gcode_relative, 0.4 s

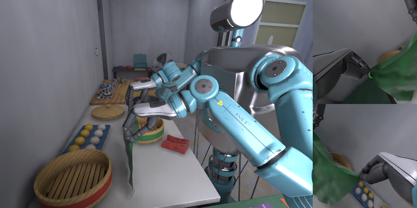R 501 14 1038, 41 4 -91, 91 9 41, 0, tips 14 42 124, 21 50 125, 4 44 124. L 499 235 1035, 41 -4 -91, -91 7 -41, 0, tips 14 -49 121, 20 -54 125, 4 -49 123. Base. Camera 510 601 1274, -18 -92 -36, -98 18 3

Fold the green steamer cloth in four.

T1 G91 G1 X-6.8 Y-0.1 Z-22.5 A-0.1 B2.2 C-0.3 S0.0
T2 G91 G1 X-5.5 Y4.5 Z-30.7 A0.5 B2.3 C0.9 S0.0
